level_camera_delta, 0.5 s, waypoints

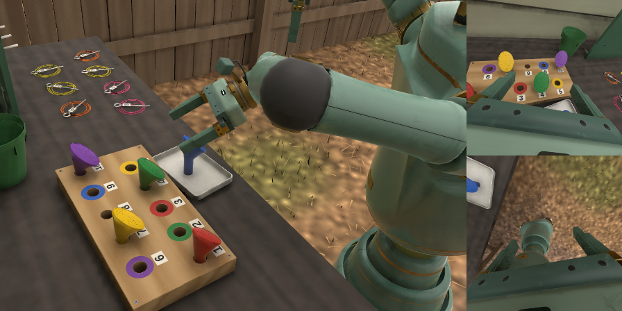R 179 360 991, 0 100 0, 17 0 99, 110. L -57 471 690, -83 51 -24, -26 3 96, 110. Camera 1466, 6 60 79, 100 -9 0

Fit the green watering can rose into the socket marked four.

done
